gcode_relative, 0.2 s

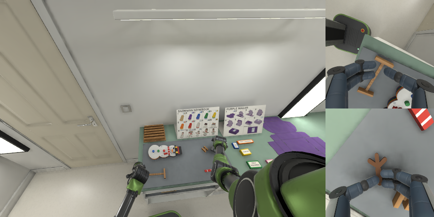R 518 -584 872, 0 0 -100, -71 70 0, 2, tips 0 -10 128, 12 10 130, -12 10 130. L 409 73 949, 1 0 -100, 97 25 1, 15, tips 0 17 130, 12 -15 131, -12 -16 131. Base. Camera 114 -19 1849, 72 -16 -68, -21 -98 0

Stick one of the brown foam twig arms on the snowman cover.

T1 G91 G1 X0.2 Y0.2 Z6.5 A0.0 B0.0 C0.0 S0.0
T2 G91 G1 X0.0 Y0.0 Z0.0 A0.0 B0.0 C0.0 S15.0
